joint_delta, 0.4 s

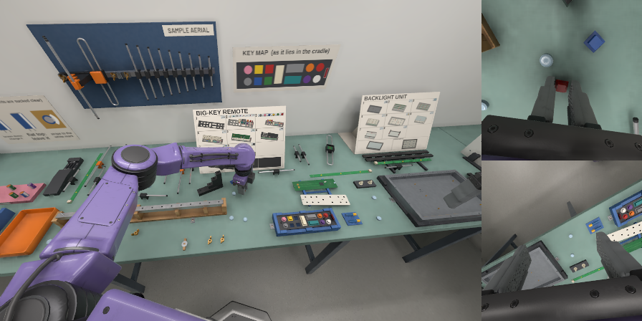R joints 148 74 46 95 -29 -128 62, 461 -450 1164, 0 0 -100, 0 100 0, 94. L joints 88 24 69 73 -61 -81 -28, 574 122 872, 0 0 -100, 99 -17 0, 22. Torso joints 804. Base. Head 14 46. Camera 129 19 1521, 68 17 -72, 25 -97 0

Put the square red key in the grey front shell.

L499499500498499501499487 B500500500
